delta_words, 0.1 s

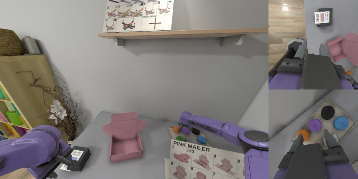R 450 635 576, 36 85 39, 76 -2 -65, 75. L -291 427 194, -20 96 22, 43 -11 90, 47. Base. Camera 1539, 0 43 90, 100 0 0

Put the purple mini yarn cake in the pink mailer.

R right 30 down 26 away 17 tipaway 3 cw 6 tipright 1 L right 0 tipaway 0 B500500500
